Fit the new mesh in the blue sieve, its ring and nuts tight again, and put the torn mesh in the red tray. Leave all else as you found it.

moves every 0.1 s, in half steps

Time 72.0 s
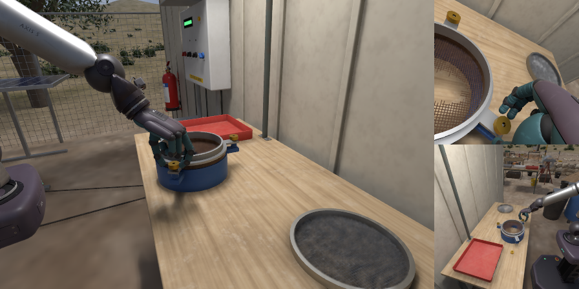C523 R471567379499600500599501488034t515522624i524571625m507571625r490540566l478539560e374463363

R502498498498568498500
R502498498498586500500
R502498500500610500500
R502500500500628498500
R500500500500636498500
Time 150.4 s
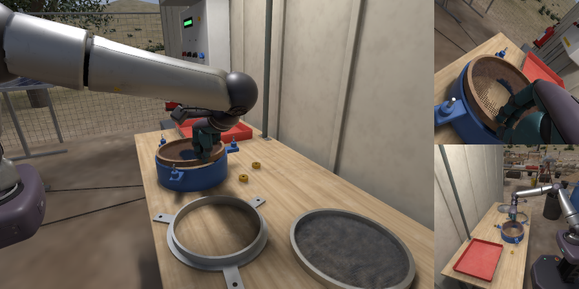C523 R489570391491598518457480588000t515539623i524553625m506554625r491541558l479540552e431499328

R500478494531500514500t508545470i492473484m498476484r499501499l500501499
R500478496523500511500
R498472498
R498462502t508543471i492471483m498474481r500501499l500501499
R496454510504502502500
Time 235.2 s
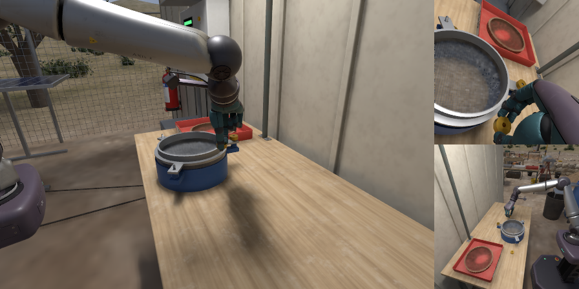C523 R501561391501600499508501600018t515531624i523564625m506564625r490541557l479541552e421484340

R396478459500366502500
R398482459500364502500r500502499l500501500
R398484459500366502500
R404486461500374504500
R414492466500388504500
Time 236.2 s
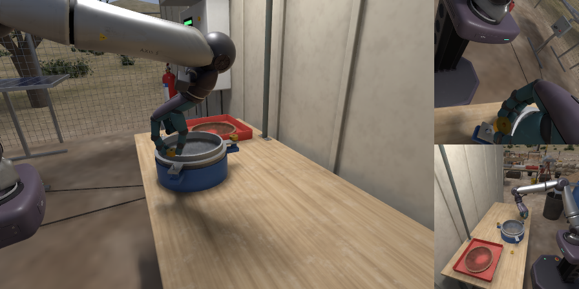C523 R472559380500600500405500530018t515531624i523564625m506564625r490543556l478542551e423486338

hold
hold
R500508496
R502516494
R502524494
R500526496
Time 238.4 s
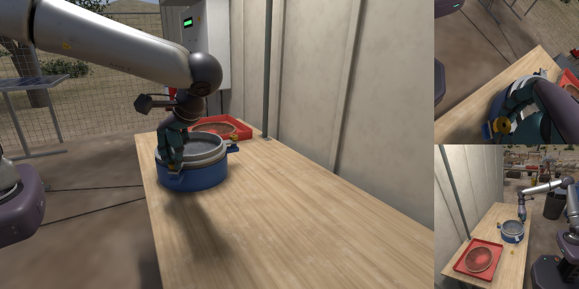C523 R472567379500600500444500583018t516530624i523563625m507564625r490543556l478542551e414481333

R498500502500636498500
R498500502500636498500
R500500502500634498500
R500500500500634500500
R500500500500634500500t501521493i500492497m499491496
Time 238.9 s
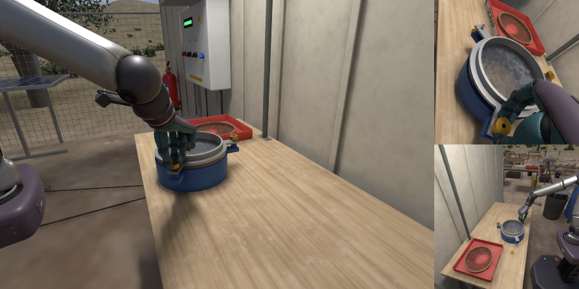C523 R472567379500600500537501593018t515529624i523562625m506562625r490543556l478542551e392468342

R498500500500630498500
R498500500500610498500
R498498502500586498500
R500500502500566498500
R500500502498558500500
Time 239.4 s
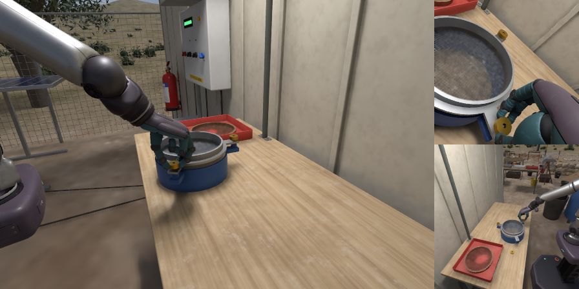C523 R472567379500600500591500542018t513530624i525562625m506563625r490543556l478542551e378463357

R500500500500554500500t505521493i498493498m500490496
R500500500500554500500
R500498500500552500500
R500498502500552500500e493500524
R500500500500550500500
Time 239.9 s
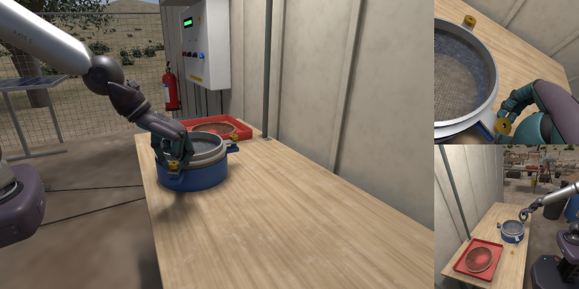C523 R472567379499600500600501505018t514530624i524562625m506563625r490543556l478542551e375463362

R500500500498554500500
R500500500498566500500
R500498500498580500500t506521494e523504525
R500498500498594498500
R502498500498610498500
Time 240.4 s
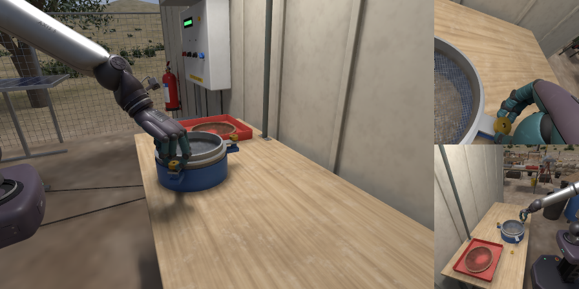C523 R472567379499600501591501458018t515530624i524563625m506564625r490543556l478542551e378463366

R502498500498622498500
R502498500498632500500
R500498500498636500500
R500498500500636502500
R500498500500636502500
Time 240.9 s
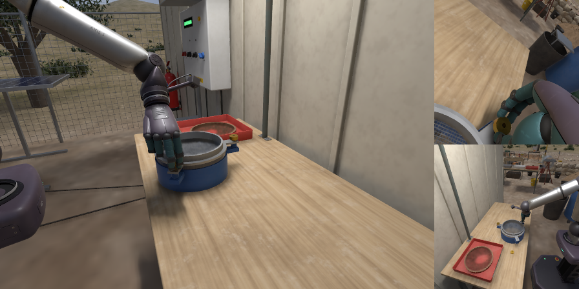C523 R472567379501600500523500403018t515530624i524563625m506564625r490543556l478542551e393468378

R500498500500636502500
R500498500500634502500
R498498500500626502500t505520493i498491497
R498498500502610502500
R498498500502574502500
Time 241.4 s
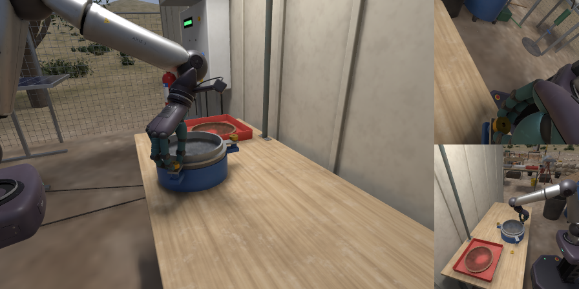C523 R472567379501600499437500423018t516531624i524563625m506564625r490543556l478542551e410477386

R498498498502540502500
hold
hold
Rt502520493i498490497
Rt501519494
R498498500500498500500t501509497i499495498m500495498
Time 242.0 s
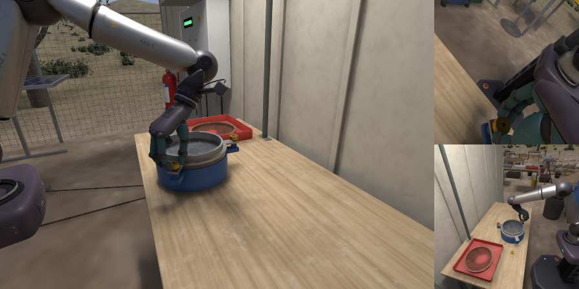C523 R472567379500600500424500435018t517530624i524563625m506563625r490543556l478542551e413479386

Rt501500500i500501500m500501500
R498498500500496500500t500498500i500503500m500502500
R500498498500496500500t500496500i500504500m500504500
R500498498500474500500t499493500i500507500m500508500r500498502l500499502e490492492
R500498498500440500500m500506500r500499504l501498503
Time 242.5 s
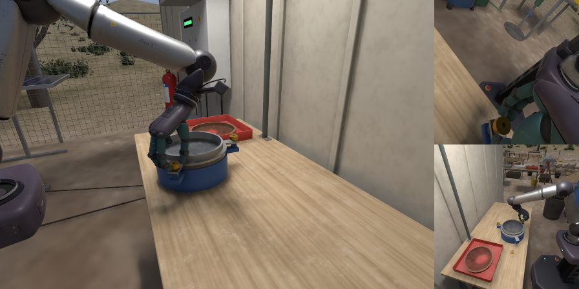C523 R472567379500600500430500429031t517524625i524570625m506570625r490542557l478541552e412478386

R498496500500402500500t499496500i500503500r500497505l501497504
R498494500500376500500t499499500r500499506l501499505
R498494500500362500500r500500504
R498496500500356500500r500500504l500500503
R498496500500356500500
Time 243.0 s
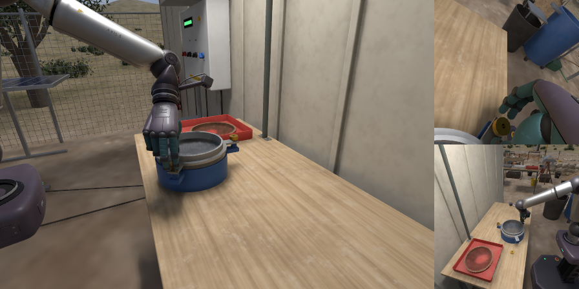C523 R472566379500600500512500401035t516522625i524571625m506572625r490540564l479539558e398470380

R498496500500354500500r500500502l500500502
R498496500500354500500r500500501
R498498500500354500500r500500501
R498498498500372498500
R498498498500398498500
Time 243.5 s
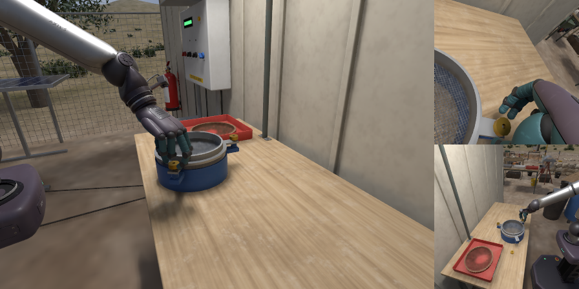C523 R472566380499600500590501456035t516522625i524571625m506572625r490540566l478539560e379464367

R498498498500422498500
R498498498502436498500
R498498498502440498500
R500498496502444498500
R500498498500446498500
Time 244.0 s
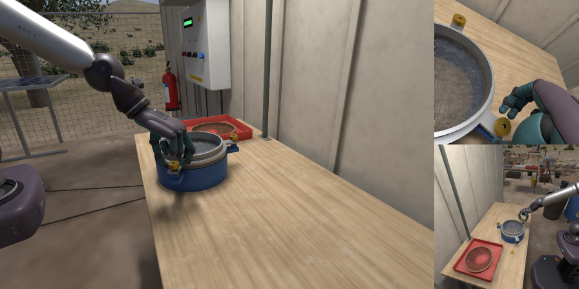C523 R472566380500600500600500501035t516522625i524571625m506572625r490540566l478539560e374463364

R500498496500448500500e507500484
R500500498500448500500
R500500498500448500500
R502498500500444498500e519502475
R502498500500434498500
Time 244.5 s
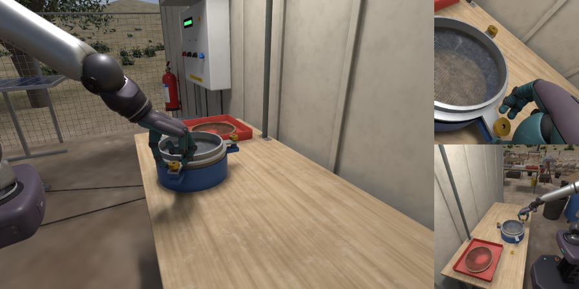C523 R472566379500600499593501537035t516522625i524571625m506572625r490540566l478539560e376463361

R500498500502420498500e540506454
R500498498502406500500
R500498500502388500500
R500498498502372500500
R500500498502362500500
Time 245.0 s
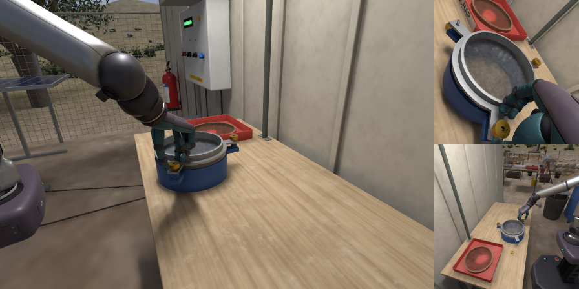C523 R472566380500600500543500590035t516522625i524571625m506572625r490540566l478539560e388466350

R500502496502356500500
R498502496500356500500
R498504496500356500500
R498504498498356500500
R498504498498356500500
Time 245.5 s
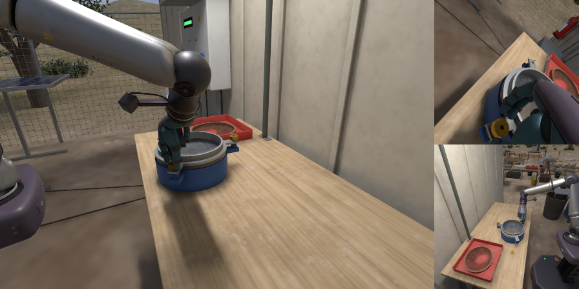C523 R472566379501600501444500583035t516522625i524571625m506572625r490540566l478539560e411477339

R500504498498364500500
R500504498498380502500
R500502500498418502500
R498500500498456500500
hold
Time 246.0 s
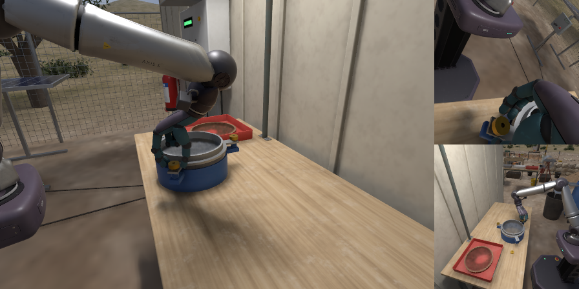C523 R472567379500600501405500531035t516522625i524571625m506572625r490540566l478539560e424486342

hold
R498500500
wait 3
R498500500
hold
hold
R498500500t499506500i499495500m500495500
hold
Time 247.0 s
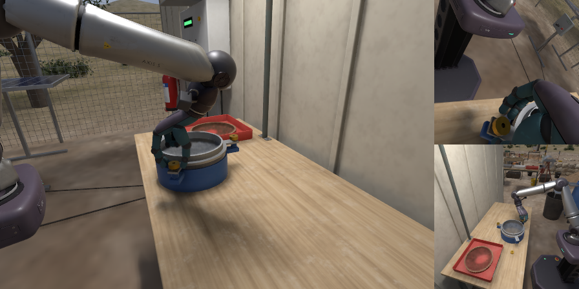C523 R472567379500600500405500531033t515523625i524570625m506571625r490540566l478539560e424486342

Rt500506500i500495500m500495500
Rt500505500i500495500m500495500
Rt500505500i500495500m500495500
Rt500500499i500499500m500495500
Rt500502499i500498500m501500500
Rt501511497i499495498m500497498r500500499l500500499
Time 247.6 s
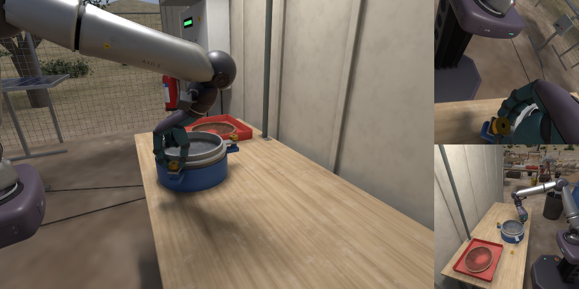C523 R472567379500600500405500531021t515528625i524565626m506563626r490540566l478539560e424486342

Rt502519495i499491497m500494497r500500497l501500497
hold
R498498500500518500500r500500497
R496498500500550500500m500494498r500500497l501500498
R496498500500586500500i498491498l500500498
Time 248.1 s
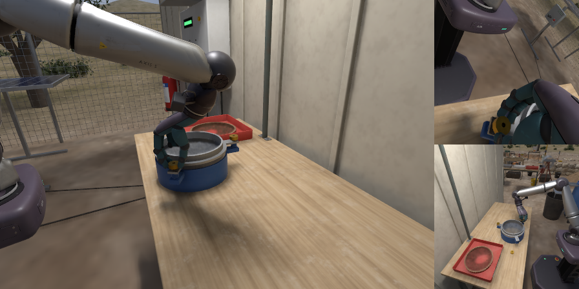C523 R472567379500600500411500545018t514530624i525564625m506563625r490540562l479539556e423485341

R496498500500612500500m499494498r500500497l500500498
R496498500500628500500t504519494i498490497m499493497r500500497l500500498
R498498502500634500500t504522493m499492497l500501498
R498498502502636500500t505523492i498489496r500501497l500501498
R498498502502636498500i498490497l500501498
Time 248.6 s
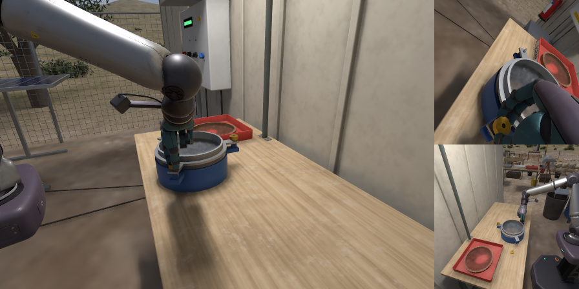C523 R472567379500600499480500598017t514530624i524563625m505561625r490541558l479540553e408475339

R498498502502636498500
R498498502500636498500r499501499l500501499
R498500502500636500500
R498500502500636500500
R498498502500622498500r500502499
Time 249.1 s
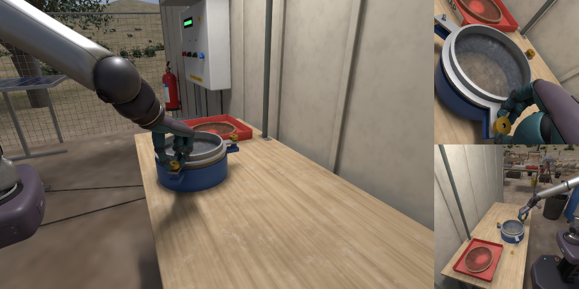C523 R472567379499600500569501572017t514530624i524563625m505562625r490542556l478541551e387465351

R498498502500598498500
R498500504500576498500
R498500504500562498500
R498500504498556498500
R498500504498554500500
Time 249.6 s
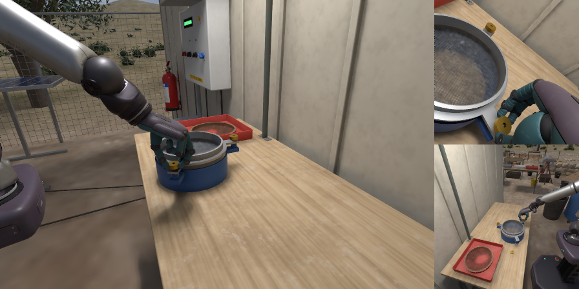C523 R472567379500600500596500527017t513531624i524563625m505562625r490543556l478541551e377463360

R500500504500552500500t506522492i498489496m501492496
R500500502500550500500e491500524
R500500502500548498500
R500498504498550498500
R500498504498554500500t507521493i497488496m499491497
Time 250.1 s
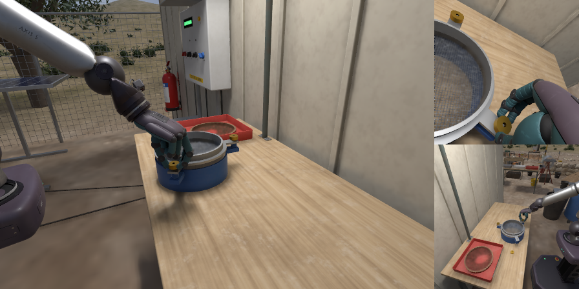C523 R472568379500600500600500492017t513531624i525564625m506563625r490543556l478541551e375463364

R500500502498566500500e513502529
R502498502500580498500
R502498502498596498500
R502498502498614498500
R502498502498626498500
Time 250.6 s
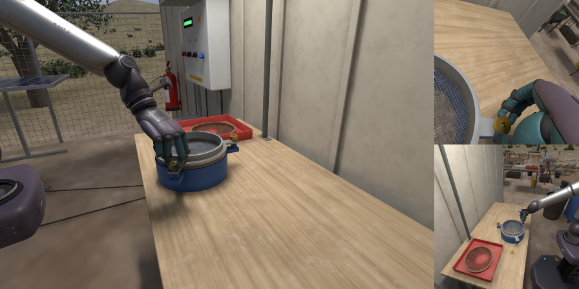C523 R472568379500600501576501435017t516531624i524564625m505562625r490543556l478541551e380464370

R502498502498632500500
R502498502498636500500
R502498502498636500500
R502500502498636500500
R500500500500634500500
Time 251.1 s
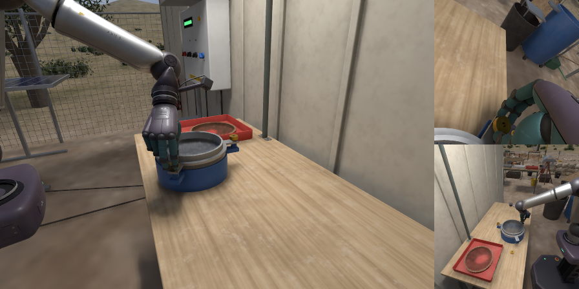C523 R472568379501600500490500401017t516531624i524564625m505562625r490543556l478541551e396471386

R500500500500632500500t503521493
R500498500500624500500
R500498500500604502500
R500498500500566502500
hold
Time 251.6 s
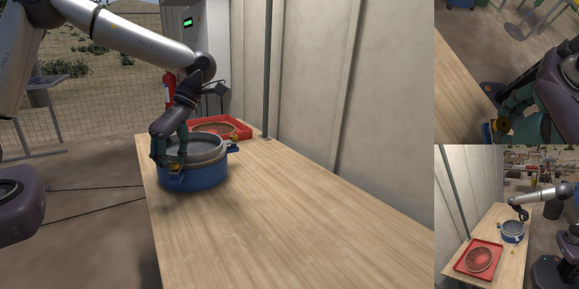C523 R472568379500600499426500433017t516531624i524564625m505562625r490543556l478541551e411480392

hold
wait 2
Rt501513496i499492498m501496498
R498500498502498500500t500502500i500499500m500499500
Rt500498500i500502500m500502500
R498500498500490500500t500496500i499504500m499503500
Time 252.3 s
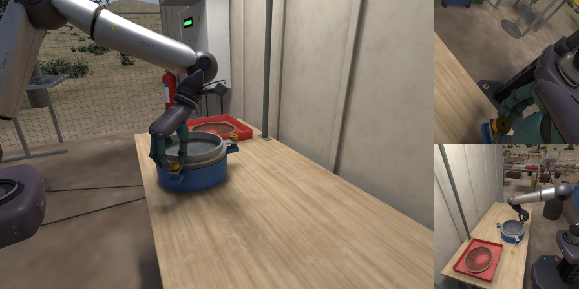C523 R472568379500600500425500434020t516529625i524566626m505563625r490543556l478541551e411480392

R500498498500460500500t500493500i499507500m500508500r500499501l500499501e480484493
R500496498500424500500t499492500i500507500m501509500r500499502l500499504
R500494498500390498500t499495500i500503500m501506500r500498506l500499503
R498496500500370500500t499499500r500499504l501499506
R498496500500358500500r500497504l501499504
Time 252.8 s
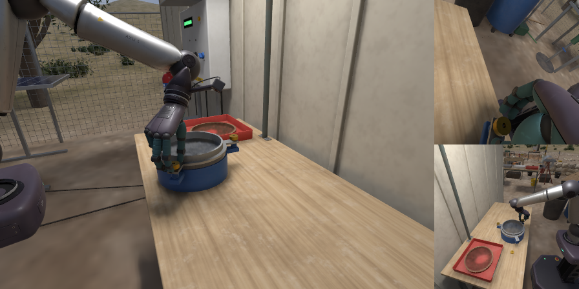C523 R472567379500600500469500405035t515522625i524572626m506572625r490541561l478540555e402474389

R498496500500354500500i500499500r500498504l501499504
R498496500500354500500
R498496500500354498500
R498496500500356498500r500501501
R498498500500360498500r500501501
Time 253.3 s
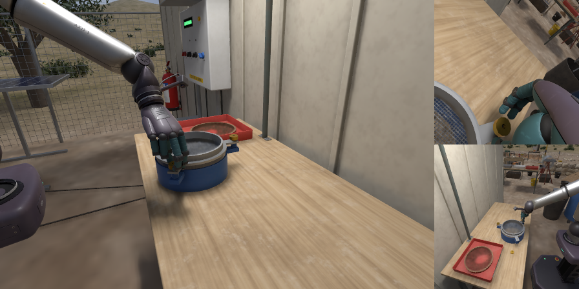C523 R472567379499600500566501425034t515522625i524571626m506572625r490539565l479539559e383465374

R498498500500382498500r500501501
R498498498500408498500
R498498498500430498500r500500501
R498498498500438500500
R500498498500442500500
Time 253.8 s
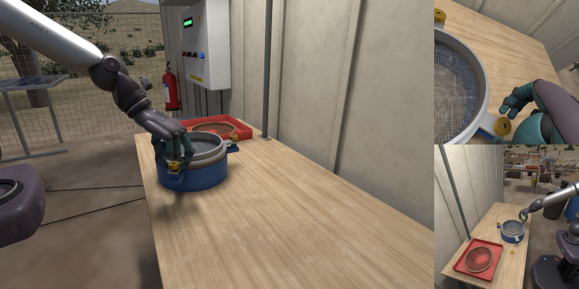C523 R472567380499600500599501484034t515522625i524571626m506572625r490540566l479539559e375463366

R500498498500444500500e499500480
R500500496500448498500
R500500496500448498500
R500498498500448498500
R500498500502450500500e515502481
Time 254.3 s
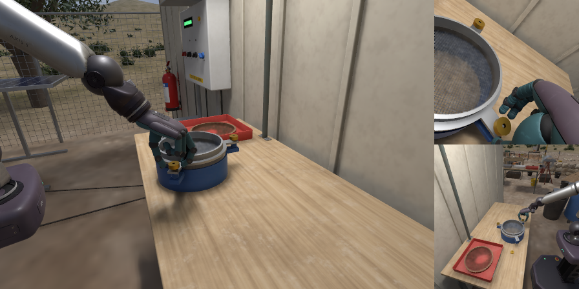C523 R472567379500600499598500521034t515522625i524571626m506572625r490540566l479539559e375463362

R500498500502446500500
R500498498502432500500e532506466
R502498498502418498500
R502498500502402498500
R500498500502386498500
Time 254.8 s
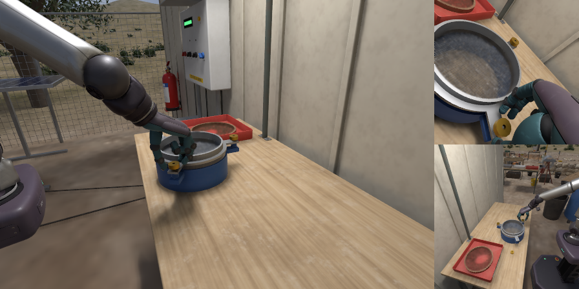C523 R472567379500600500576501565034t515522625i524571626m506572625r490540566l479539559e382464356

R500498500500370500500
R498500496500360500500e608540429
R498502496500356500500
R498504494500354500500
R498504496500354500500
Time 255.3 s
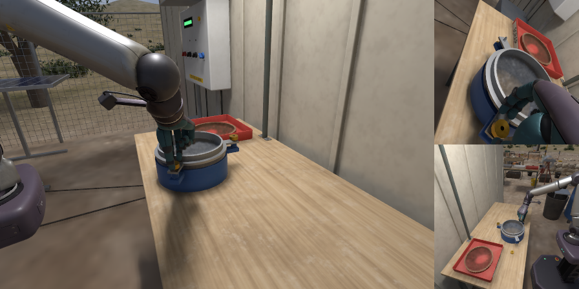C523 R472567380501600500489500599034t515522625i524571626m506571625r490540566l479539559e403472343

R500504498500354502500
R500504498498358502500
R500504498498366502500
R498504498498386500500
R498502500498426500500
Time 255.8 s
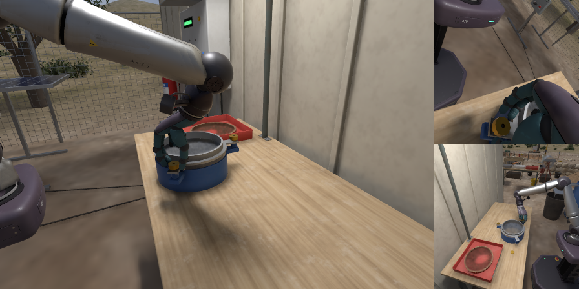C523 R472567379500600501411500545034t515522625i524571626m506572625r490540566l479539559e422484343

R498500500
hold
hold
hold
Rt500506500i500494500m500496501
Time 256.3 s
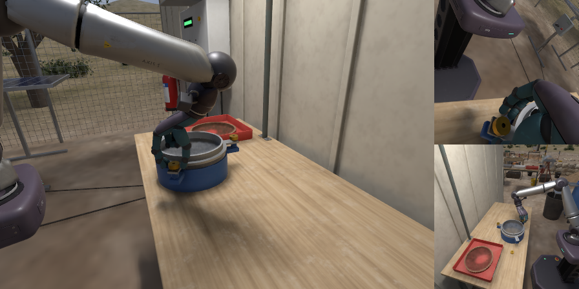C523 R472568379500600500405500531034t515523625i524571626m506572625r490540566l479539559e424485344

hold
Ri500494500m500495500
Rt500505500i500494500m500494500
Rt500500499i500494500m500494500
Ri500499500m500495500
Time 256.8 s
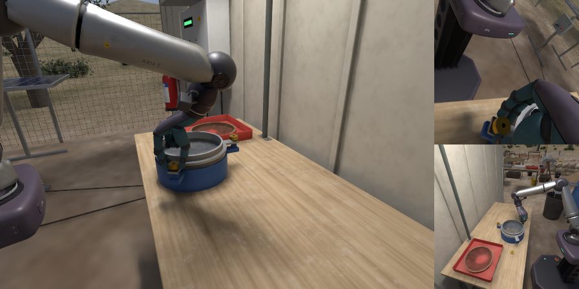C523 R472568379500600500405500531021t515527625i524564626m506563626r490540566l479539559e424485344

Rm500494500
Rm500494499
Rt500505499i499494498m500498498
Rt501513497i499490497m500495496r500500498l500500498
Rt502520494i498487496m500491495r500500497
Rl501500497
R498498498500510500500t502513497i498490498m500494498r500500497
R498498498500540500500r500500497l501501497
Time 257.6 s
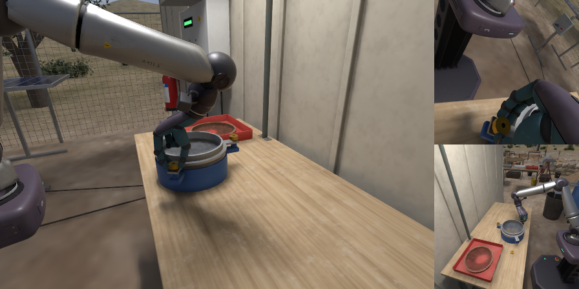C523 R472568379500600500405500532018t515529624i524562626m506561625r490540563l479539556e424485344

R498498498500576500500r500500497
R498498498500606500500t503515496i498490497m500493497r500500497l500500498
R498498500500624500500t503518495i498489496m499492496r500500497l500500498
R498498500500632498500t504520494i498488496m499491496l500500498
R498498500500636498500r500501498l500501498
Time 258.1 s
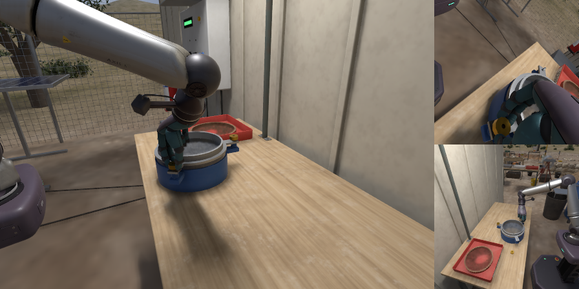C523 R472568379500600499448500585017t513528624i524561626m506560625r491540558l479540553e413478341

R498498500500636498500
R498498500502636500500l500501499
R498498500502636498500r499501499l500501499
R496498500502636498500
R496498500500636498500t506521493r499501499
